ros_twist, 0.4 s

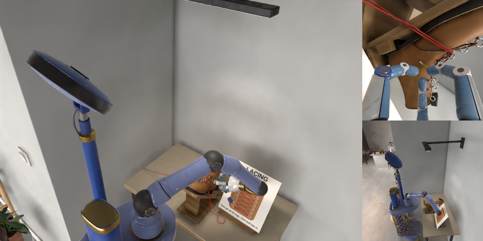R 504 -95 987, -3 92 -39, 2 39 92, 19, tips 0 -18 132, 15 9 133, -15 8 133. Base. Camera -517 -618 2174, 65 50 -57, 62 -79 2

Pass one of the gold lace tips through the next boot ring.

twist: {linear: {x: 0.000, y: 0.000, z: 0.000}, angular: {x: 0.00, y: 0.00, z: 0.00}}
gripper: {position: 0.015}
thumb: {thumb_x: 0.000, thumb_y: 0.022, thumb_z: -0.003}
index: {index_x: 0.000, index_y: 0.000, index_z: 0.000}
middle: {middle_x: 0.000, middle_y: 0.000, middle_z: 0.000}
cmd_vel: {linear: {x: 0.000, y: 0.000}, angular: {z: 0.000}}
